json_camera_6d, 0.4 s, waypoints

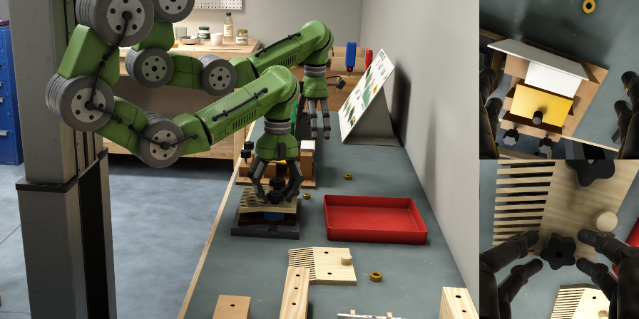R 82 80 1428, -1 95 32, 98 -5 19, 39, tips 18 -28 147, 18 27 147, -18 27 147, -18 -27 147. L 205 -90 1753, -1 95 32, 20 32 -93, 126, tips 18 74 147, 18 -74 147, -18 -74 147, -18 74 147. Base. Camera 620, 1 -95 -32
{"right": {"position": [0.082, 0.080, 1.428], "rotation": [-0.193, -0.316, 0.929, 0.981, -0.048, 0.188], "gripper": 0.039, "thumb": [0.018, -0.028, 0.147], "index": [0.018, 0.027, 0.147], "middle": [-0.018, 0.027, 0.147], "ring": [-0.018, -0.027, 0.147]}, "left": {"position": [0.205, -0.090, 1.753], "rotation": [0.979, -0.057, 0.193, 0.201, 0.318, -0.926], "gripper": 0.126, "thumb": [0.018, 0.074, 0.147], "index": [0.018, -0.074, 0.147], "middle": [-0.018, -0.074, 0.147], "ring": [-0.018, 0.074, 0.147]}, "base": [0.000, 0.000, 0.000]}

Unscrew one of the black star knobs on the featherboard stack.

{"right": {"position": [0.082, 0.080, 1.427], "rotation": [-0.200, -0.317, 0.927, 0.980, -0.054, 0.193], "gripper": 0.018, "thumb": [0.018, -0.016, 0.147], "index": [0.018, 0.015, 0.147], "middle": [-0.018, 0.015, 0.147], "ring": [-0.018, -0.015, 0.147]}, "left": {"position": [0.206, -0.089, 1.754], "rotation": [0.979, -0.057, 0.193, 0.201, 0.318, -0.926], "gripper": 0.126, "thumb": [0.018, 0.074, 0.147], "index": [0.018, -0.074, 0.147], "middle": [-0.018, -0.074, 0.147], "ring": [-0.018, 0.074, 0.147]}, "base": [0.000, 0.000, 0.000]}
